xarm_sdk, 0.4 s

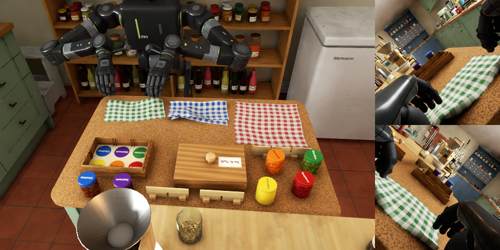R 493 -104 904, 38 11 -92, 88 25 40, 42, tips 14 19 124, 21 75 126, 4 76 126, -13 76 122, -28 78 109. L 492 77 904, 38 -11 -92, -88 26 -39, 43, tips 15 -18 124, 21 -76 125, 4 -76 125, -13 -77 122, -28 -79 109. Base. Camera 1470 339 1590, -75 -10 -66, -10 99 -3
right.set_servo_cartesian([492.9, -103.7, 904.1, 156.7, -0.2, 105.8])
right.set_gripper_position(370)
right.move_thumb(14.5, 18.7, 124.2)
right.move_index(21.2, 75.4, 125.5)
right.move_middle(4.0, 75.5, 125.5)
right.move_ring(-12.5, 75.9, 121.8)
right.move_little(-28.0, 78.0, 109.4)
left.set_servo_cartesian([492.3, 76.9, 903.6, -156.8, 0.0, -106.1])
left.set_gripper_position(380)
left.move_thumb(14.6, -17.9, 124.1)
left.move_index(21.2, -75.6, 125.2)
left.move_middle(3.9, -75.9, 125.2)
left.move_ring(-12.8, -76.6, 121.8)
left.move_little(-27.8, -78.6, 109.4)
base.move(0.0, 0.0, 0.0)

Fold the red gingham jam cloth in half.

right.set_servo_cartesian([496.4, -104.7, 937.3, 167.9, 0.1, 105.4])
right.set_gripper_position(463)
right.move_thumb(15.1, 11.8, 124.3)
right.move_index(21.2, 81.3, 125.5)
right.move_middle(3.9, 81.5, 125.6)
right.move_ring(-12.6, 81.8, 121.8)
right.move_little(-27.9, 84.0, 109.5)
left.set_servo_cartesian([495.5, 77.5, 936.6, -168.0, 0.0, -105.7])
left.set_gripper_position(469)
left.move_thumb(15.1, -11.9, 124.1)
left.move_index(21.3, -80.9, 125.2)
left.move_middle(3.8, -81.7, 125.2)
left.move_ring(-12.8, -82.0, 121.3)
left.move_little(-27.8, -84.0, 109.4)
base.move(0.0, 0.1, 0.0)
